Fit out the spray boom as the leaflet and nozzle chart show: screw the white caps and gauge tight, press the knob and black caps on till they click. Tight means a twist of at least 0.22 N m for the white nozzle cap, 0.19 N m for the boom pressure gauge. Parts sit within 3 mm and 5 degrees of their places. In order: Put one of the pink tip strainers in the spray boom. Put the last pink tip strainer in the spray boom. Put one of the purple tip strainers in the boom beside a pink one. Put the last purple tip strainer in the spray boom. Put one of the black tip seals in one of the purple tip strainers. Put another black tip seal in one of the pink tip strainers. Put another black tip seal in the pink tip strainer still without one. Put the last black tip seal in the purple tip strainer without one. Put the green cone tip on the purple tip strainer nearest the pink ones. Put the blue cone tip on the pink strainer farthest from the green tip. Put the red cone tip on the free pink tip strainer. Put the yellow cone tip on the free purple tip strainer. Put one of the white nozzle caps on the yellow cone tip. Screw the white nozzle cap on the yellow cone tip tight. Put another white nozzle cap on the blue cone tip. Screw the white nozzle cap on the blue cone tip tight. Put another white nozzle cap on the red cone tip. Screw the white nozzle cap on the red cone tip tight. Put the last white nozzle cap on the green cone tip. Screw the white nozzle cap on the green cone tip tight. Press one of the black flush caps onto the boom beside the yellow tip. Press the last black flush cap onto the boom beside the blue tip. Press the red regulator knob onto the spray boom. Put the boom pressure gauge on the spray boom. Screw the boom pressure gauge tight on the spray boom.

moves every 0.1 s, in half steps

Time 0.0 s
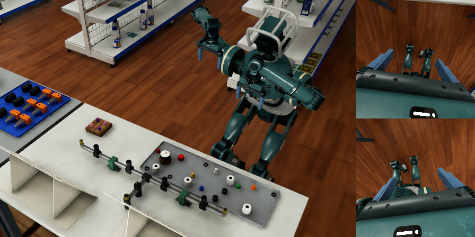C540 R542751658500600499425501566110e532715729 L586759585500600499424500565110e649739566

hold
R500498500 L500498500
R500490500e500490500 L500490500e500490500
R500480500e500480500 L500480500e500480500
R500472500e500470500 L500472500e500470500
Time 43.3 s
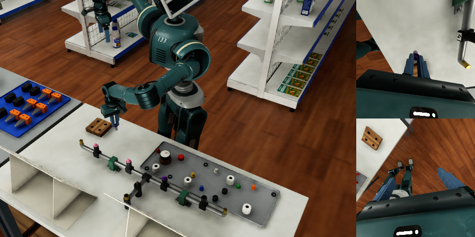C540 R403729686500600500457500590110e427680757 L427795581499600500416499446011e472712532

L576488422500494500500
L575486422500494500500
L576488422499494498500
L576488420499494498500
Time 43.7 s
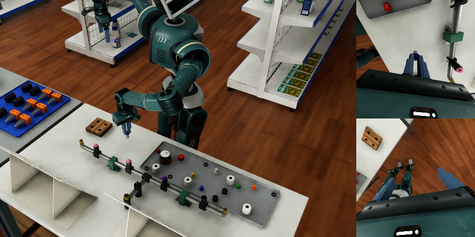C540 R403729686500600500457500590110e427681757 L442792566499600500418499443011e494710521

L576488422499494498500e616492476
L576490422499494498500e618494485
L575490422499494498500e619504495
L575490422498494501500e624508506
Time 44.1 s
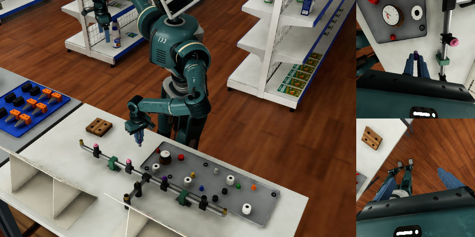C540 R403729686500600500457500590110e427681756 L460790548500600500421500439011e521710518

L576490420498494501500
L576490422499494498500
L576490422499492498500
L576492422499492498500
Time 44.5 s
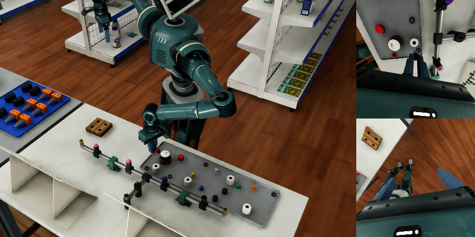C540 R403729686500600500457500590110e427681756 L477788531499600500424500435011e546713523

L576492420498494499500
L574492420498494499500
L576492422499494498500
L576492422500494500500
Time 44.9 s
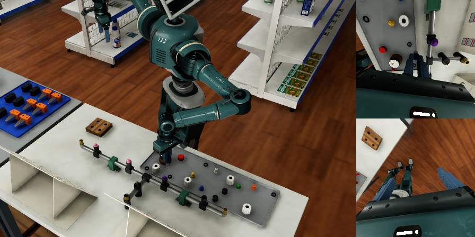C540 R403729686500600500457500590110e427681756 L493786515500600500427500432011e563717532

L576492422498494501500e545514538
L576494422498494499500e533516531
L575496422499494498500e522508521
L574496420500492500500e517504516
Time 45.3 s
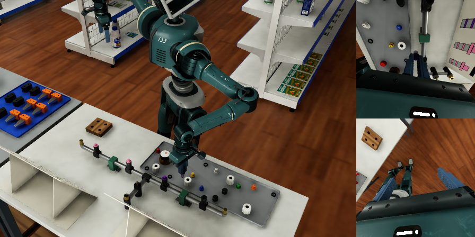C540 R403729686500600500457500590110e427681757 L510785498500600500430500428011e571720539

L576496422499492498500e511504511
L576496422498494499500e506504507
L575498422498494499500e500500500
L563502434498494501500e494500493
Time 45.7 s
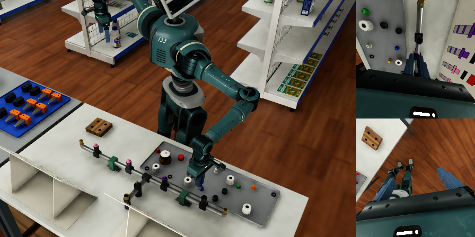C540 R403729686500600500457500590110e427681757 L526785482500600500434500425011e572720540

L548504448500494500500e492498492
L530506465e492500494
L516506481498496499500
L506504492
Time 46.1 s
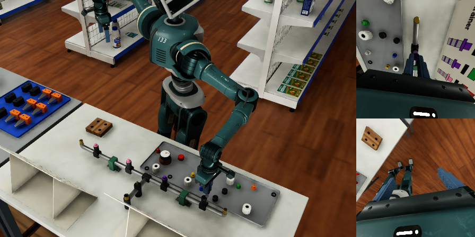C540 R403729686500600500457500590110e427680757 L532786476500600500436500423011e571721539

hold
hold
hold
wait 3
L493508506
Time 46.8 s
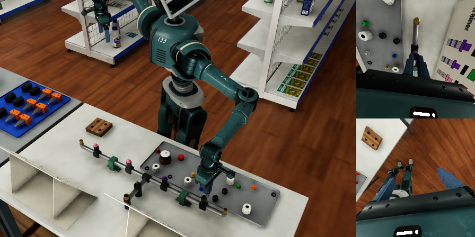C540 R403729686500600500457500590110e427680757 L532786475500600499437500423011e571720539

L487516512
L487524512
L490528509
L495530505
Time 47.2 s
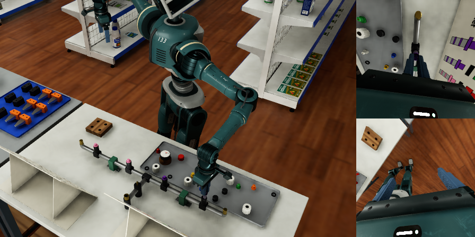C540 R403729686500600500457500590110e427680757 L530791478500600499437500423011e570720539

L499530502
L500528500
L500522500
L502512499
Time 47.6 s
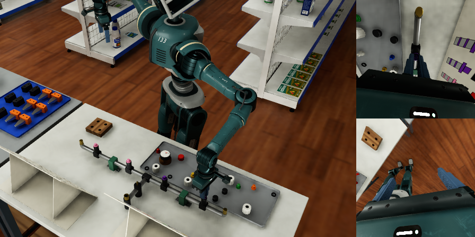C540 R403729686500600500457500590110e427680757 L530796478500600500437500423011e569720538

hold
hold
L500502500500500500514
hold
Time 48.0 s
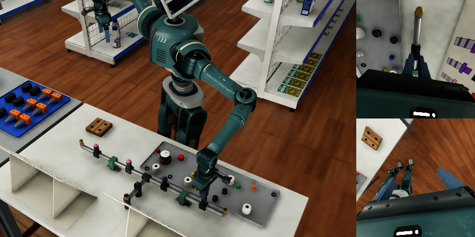C540 R403729686500600500457500590110e427680757 L530797478500600499437500423018e569720538

hold
hold
L500498500
L500488500
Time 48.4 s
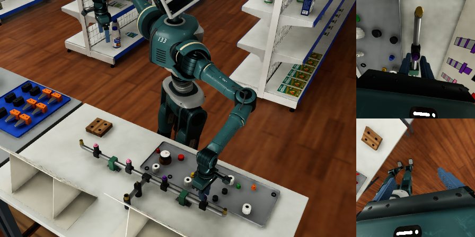C540 R403729686500600500457500590110e427680757 L530796478500600499437500423025e569720538

L502476501
L516468504500498500500e514506513
L531466508500496500506e523510523
L557478514500496500500e532510533
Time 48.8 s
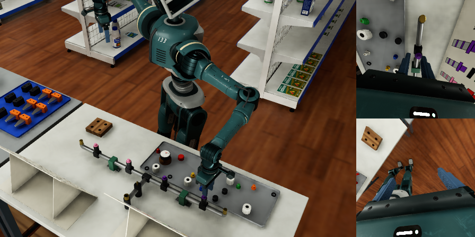C540 R403729686500600500457500590110e427680757 L534790479500600499438499422031e573721541

L580494520502496499500e538508544
L594508525502496499500e540508549
L596516526500496500500e539508554
L598522526500496500500e535508553
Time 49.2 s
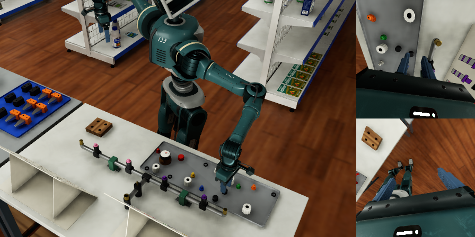C540 R403729686500600500457500590110e427680756 L554792485500600500440500420031e581723551

L595526524500496500500e529504548
L595528524500494500500e524506543
L595530524e519512540
L594534525499496498500e516512535
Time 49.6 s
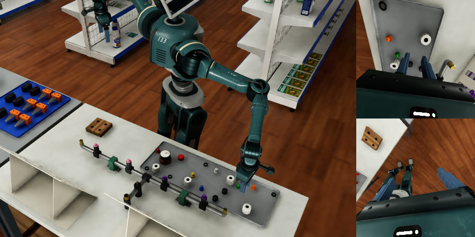C540 R403729686500600500457500590110e427680757 L574798490499600500443500418031e586725561

L594536525499496498500e512512530
L594538525500494500500e509514525
L591538523500494500500e505514517
L589542524e501520510
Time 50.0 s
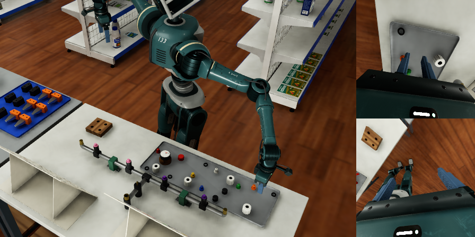C540 R403729686500600500457500590110e427681757 L594807496500600500446500416031e588728566

L585542523499496498500e497524505
L569538519499494498500e494524502
L553532513
L531524508500498500500
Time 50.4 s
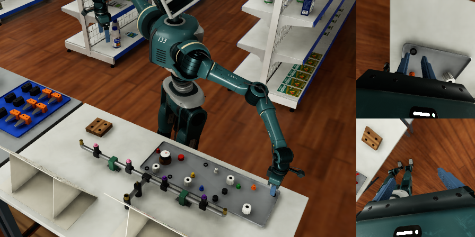C540 R403729686500600500457500590110e427680757 L608815500500600500448500414031e587733567

L516516504500498500500
L506508500
hold
hold
hold
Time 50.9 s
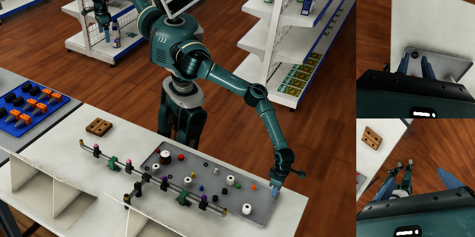C540 R403729686500600500457500590110e427680757 L609816500500600500449500414031e586734566

hold
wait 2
L497512503
L493522506
L495524505
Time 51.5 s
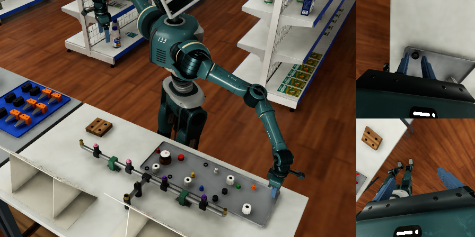C540 R403729686500600500457500590110e427680757 L608819501500600500449500414031e586735566

L499520502
L499512498
L499504498
hold
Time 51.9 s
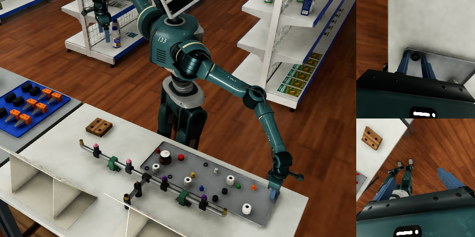C540 R403729686500600500457500590110e427680757 L608821500500600500449500414031e585736565

L501500502500500500486
hold
L500500500
hold
hold
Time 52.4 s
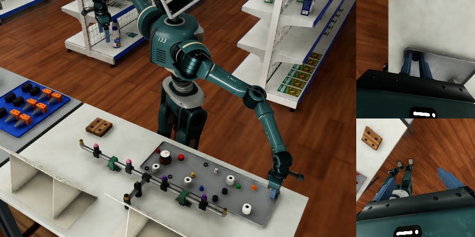C540 R403729686500600500457500590110e427680757 L608821501500600500449500414020e585736565

L500500500500500500496
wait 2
L500488500
L496474499
L478460494
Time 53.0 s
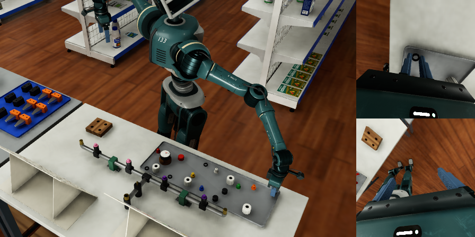C540 R403729686500600500457500590110e427680757 L607818500500600500449500414020e586735566

L457452487
L435450480e509474504
L417452475e504478493
L407456471e498482486
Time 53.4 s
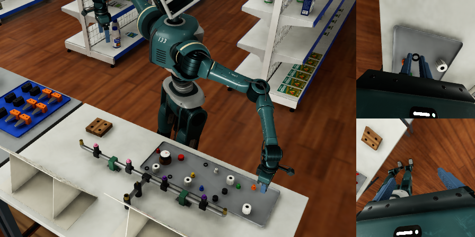C540 R403729686500600500457500590110e427681756 L592807496500600500449500414020e588729567

L405460469
L403464470
L403466470e486486464
L403468470e481494461
